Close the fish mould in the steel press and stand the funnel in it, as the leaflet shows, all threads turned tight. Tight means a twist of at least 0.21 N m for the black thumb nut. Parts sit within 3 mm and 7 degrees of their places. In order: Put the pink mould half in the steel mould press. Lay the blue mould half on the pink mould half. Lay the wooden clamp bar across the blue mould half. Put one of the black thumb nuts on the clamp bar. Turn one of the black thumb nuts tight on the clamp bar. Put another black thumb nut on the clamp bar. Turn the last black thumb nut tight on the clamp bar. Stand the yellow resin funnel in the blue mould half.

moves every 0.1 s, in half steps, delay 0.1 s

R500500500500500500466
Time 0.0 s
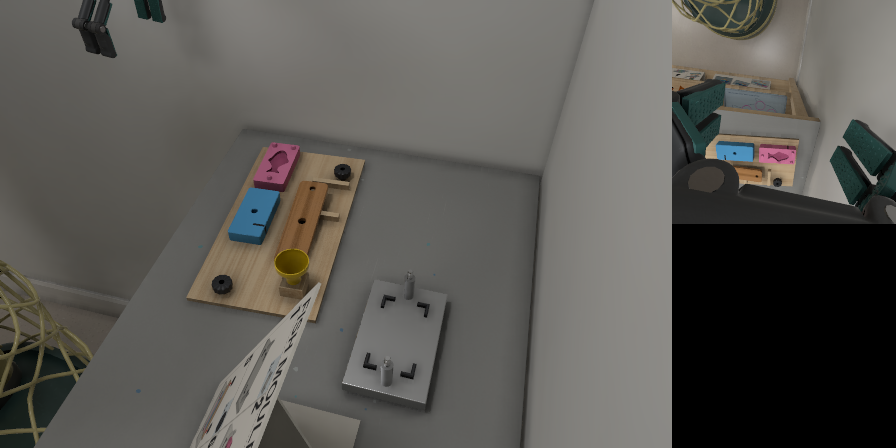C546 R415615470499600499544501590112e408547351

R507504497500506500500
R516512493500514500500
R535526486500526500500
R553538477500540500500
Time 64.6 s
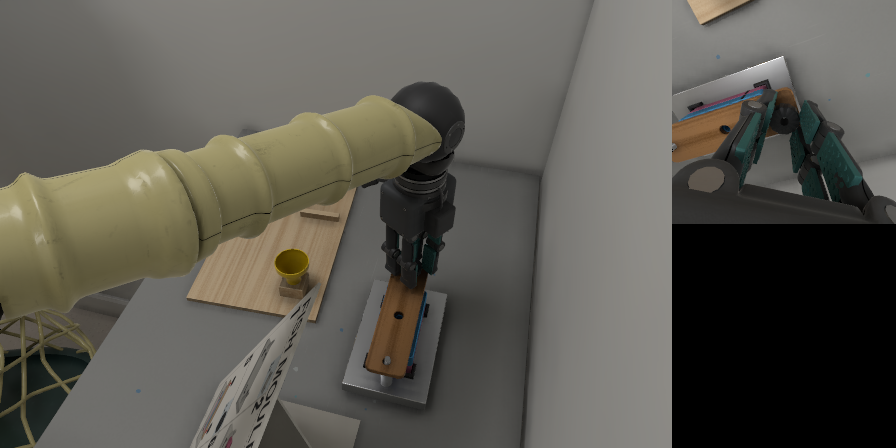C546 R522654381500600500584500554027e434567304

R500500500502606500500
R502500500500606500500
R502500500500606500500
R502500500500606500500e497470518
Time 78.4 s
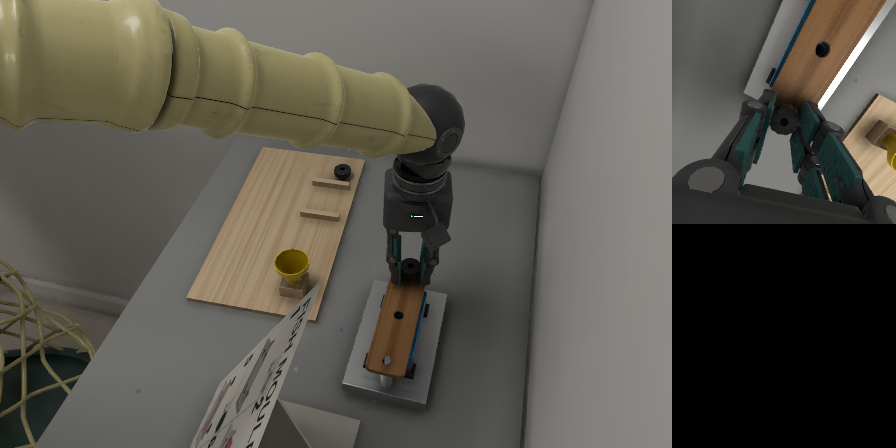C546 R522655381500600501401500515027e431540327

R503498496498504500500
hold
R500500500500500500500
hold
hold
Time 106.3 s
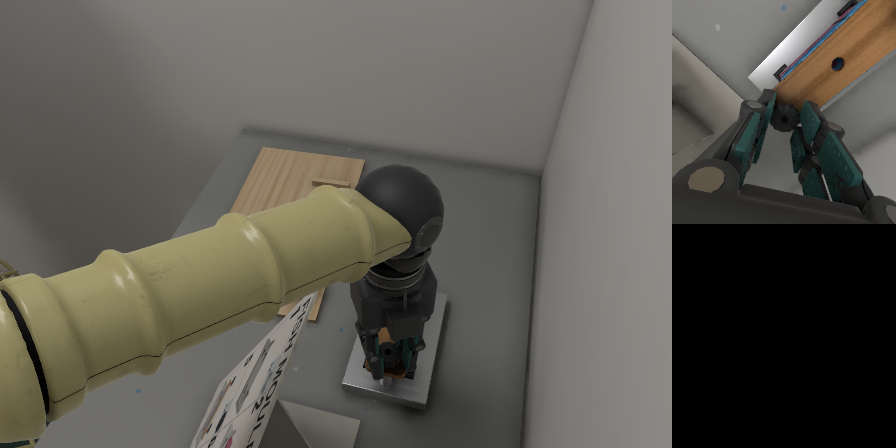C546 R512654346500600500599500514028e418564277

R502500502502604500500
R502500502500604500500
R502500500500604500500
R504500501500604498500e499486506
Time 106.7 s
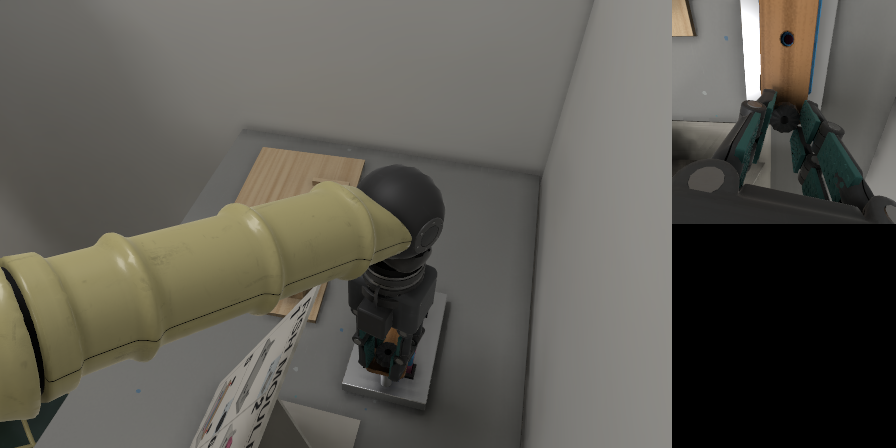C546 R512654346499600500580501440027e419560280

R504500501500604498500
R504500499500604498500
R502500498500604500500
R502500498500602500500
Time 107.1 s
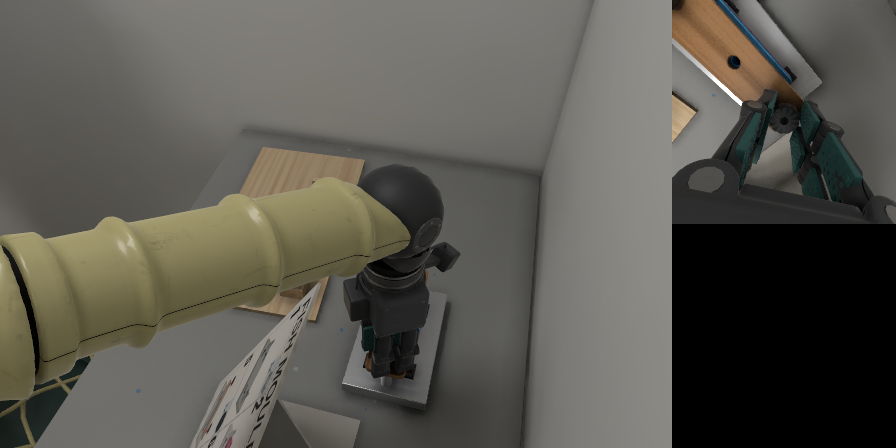C546 R512654346500600500515501401027e418556282

R502500498500602500500
R502500498500604500500
R502500498500604500500
R502500498500604500500
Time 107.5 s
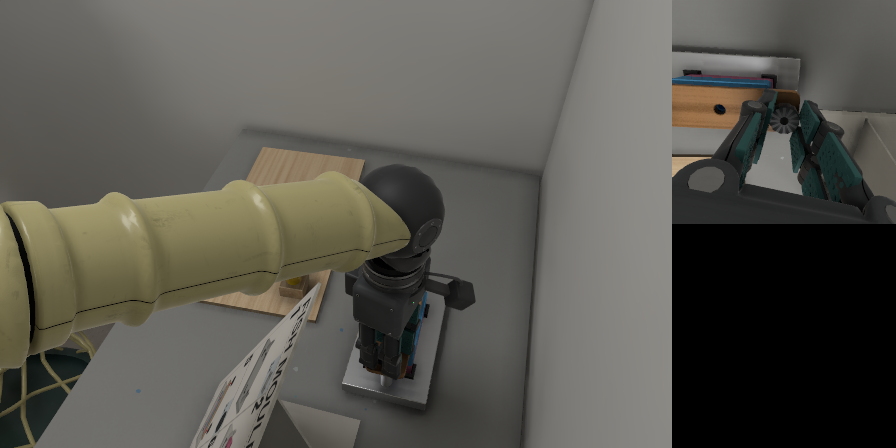C546 R512654346499600501441500419027e419551285

R503500496498604500500
R503500496498600500500
R503500496498584500500
R501500496498562500500
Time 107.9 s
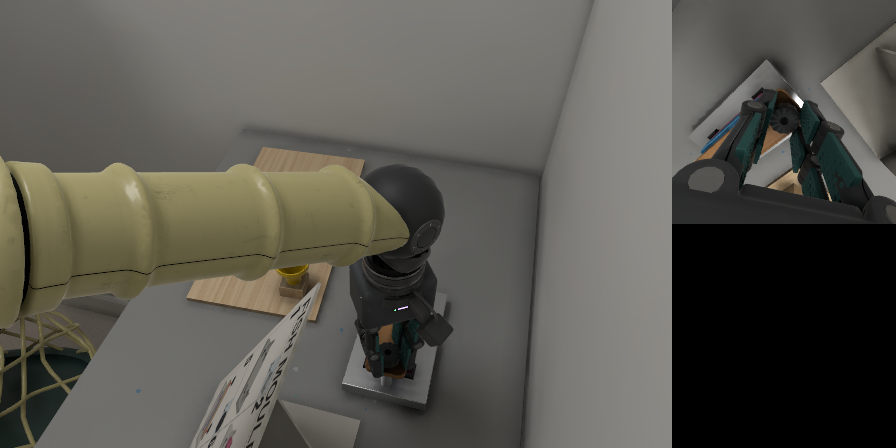C546 R512654346500600501402500482027e419545290

R501500496498534500500
R501500496498512500500
hold
hold
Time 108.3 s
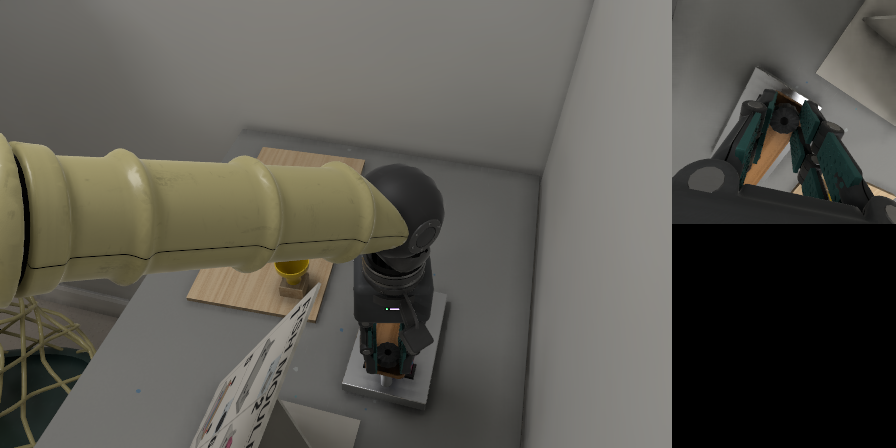C546 R512654346500600500400500504027e419542292

R500500500500500500500
hold
hold
hold
R500500500500500500500
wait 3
R500500498498476500513
R501500496498452500500
R500500498500428500500
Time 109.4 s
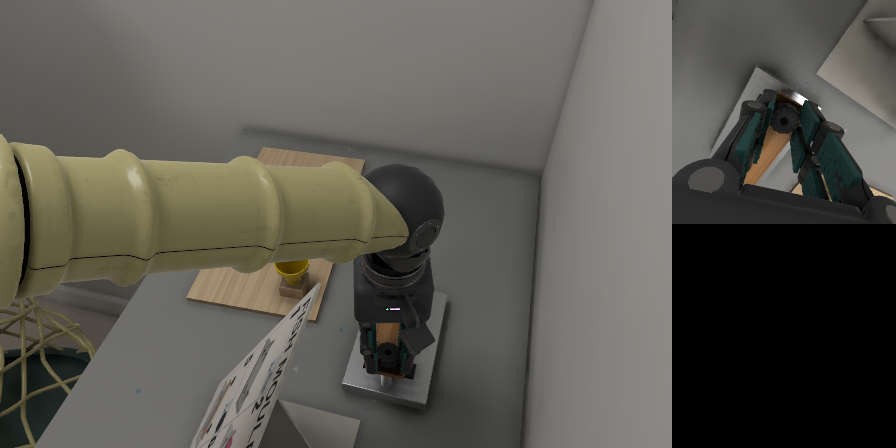C546 R512654346500600500400500497032e419543292

R500500500500408500500
R500500500500398500500
R500498502500396500500
R500500502498396500500
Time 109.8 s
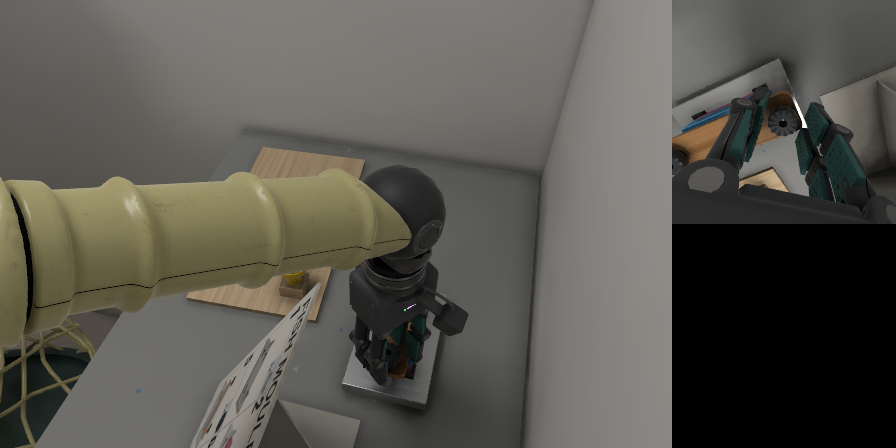C546 R512654346500600500422500438040e419549287

R500498500500396498500
R498500502500398500500
R500500502500398500500
R500500500498396500500
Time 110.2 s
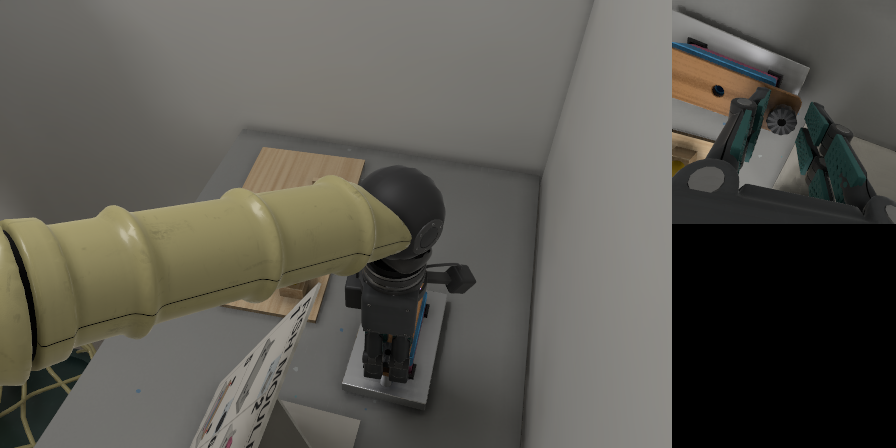C546 R512654346500600500489500401040e419554283

R500500500498396500500
R500498502500396500500
R498500502500398500500
R500500500500398500500
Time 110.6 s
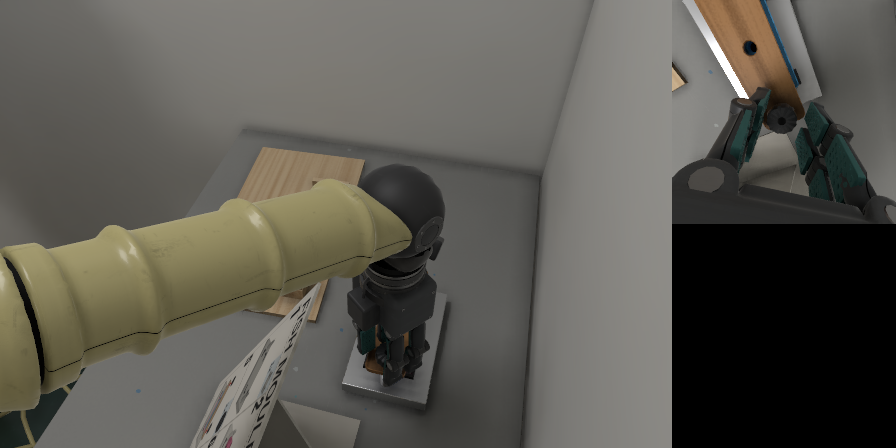C546 R512654346500600500562500422040e419559280

R500498500500396500500
R500500502498396500500
R500500502498398500500
R500500502500398500500
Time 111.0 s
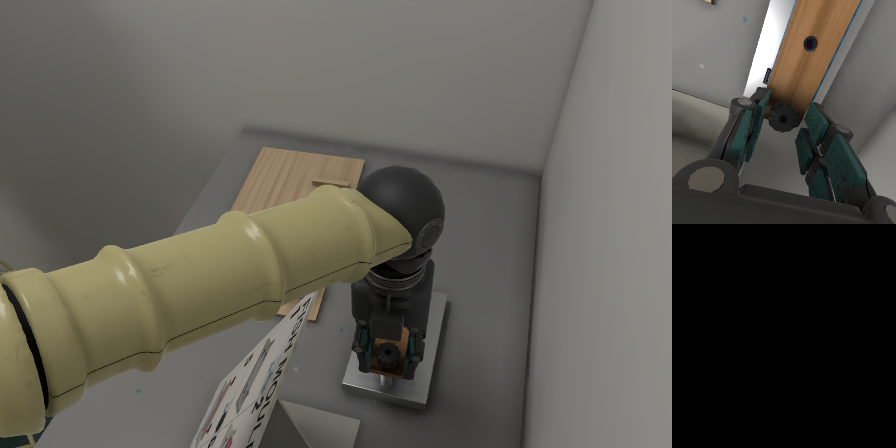C546 R512654346500600500599500488040e418563278

R500498500500400500500
R498500500498416500500
R500498502500440500476
R500500502500488500500
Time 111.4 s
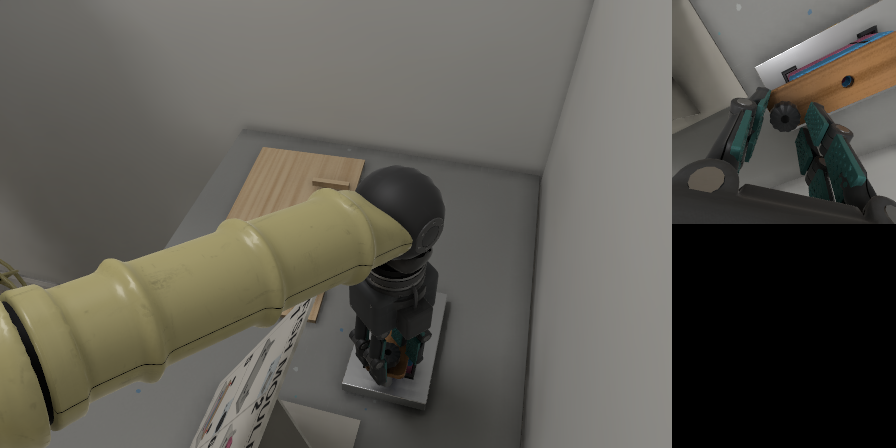C546 R512654346500600500583500556040e418567276

R500500502500534500500
R500500502500570500500
R500500502500594500500
R500500502500604500500
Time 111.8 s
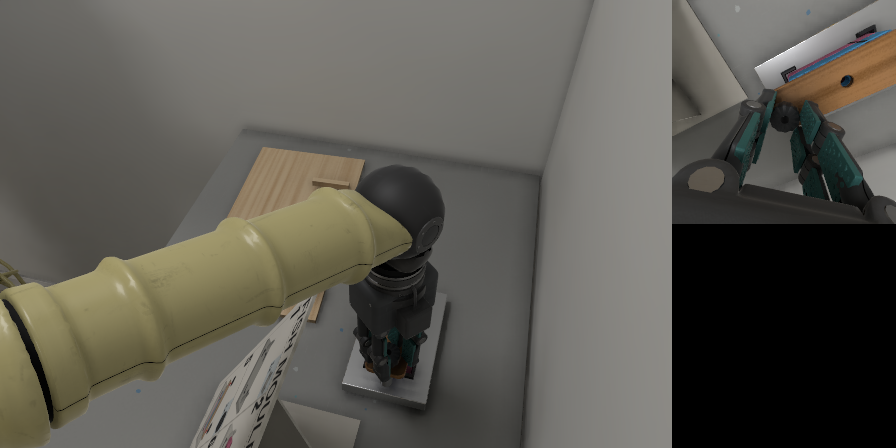C546 R512654346500600500591500542028e418566277

R500500502500604500500
R502500502502604500500
R502500502502604500500
R504500501500604500500
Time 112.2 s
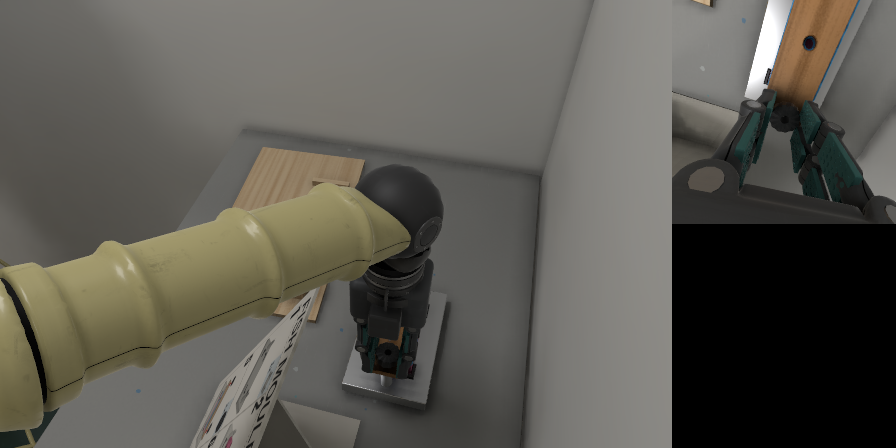C546 R512654346500600500594500466028e418562279

R504500501500604500500
R504500501500604498500e501486508
R504500501500604498500
R506500499500604498500
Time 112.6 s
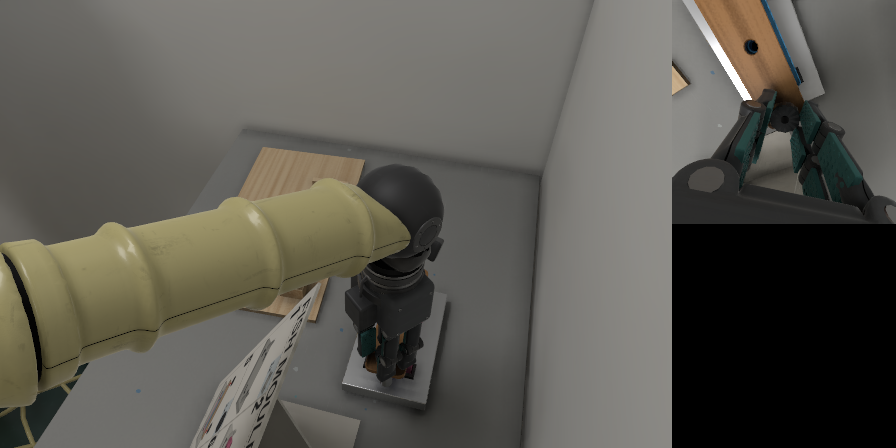C546 R511654346499600500543500410028e419558281

R506500499500604498500
R506500499500604498500
R507500497500604498500
R502502498500604500500
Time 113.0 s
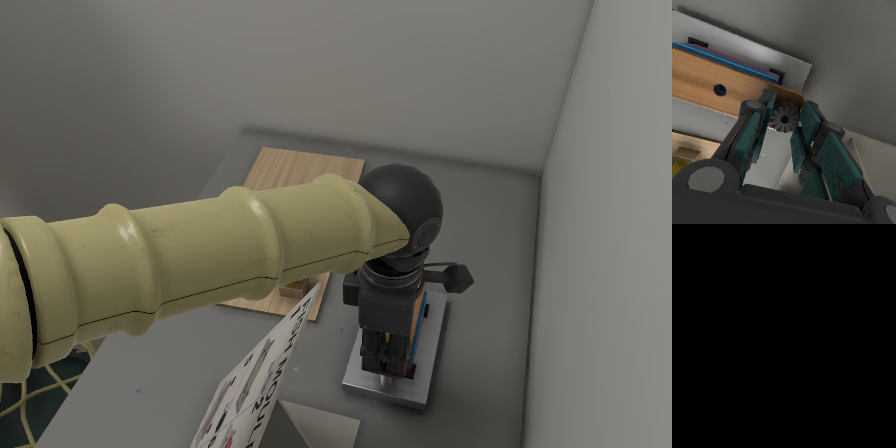C546 R512654346499600500467500405028e419553284

R502502498500604500500
R502502498500604500500
R502502498500602500500
R502502498500586500500
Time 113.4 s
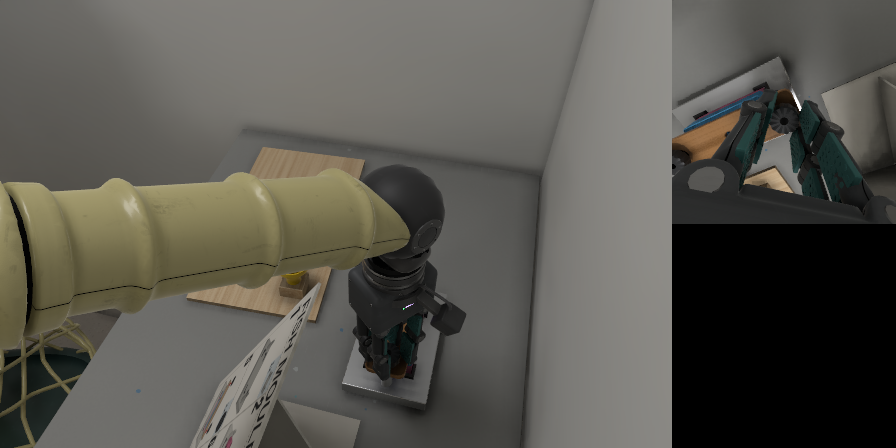C546 R512654346500600501410500456027e419548288

R500502498498562500500
R500502498498534500500
hold
hold
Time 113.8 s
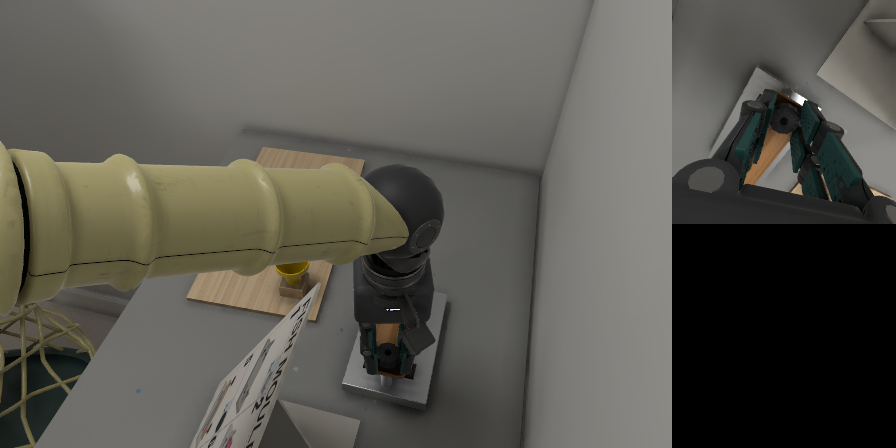C546 R512654346500600500400500503027e419543291

R500502498500478500513
R500502498498452500500
R500502498498426500500
R500500500500406500500
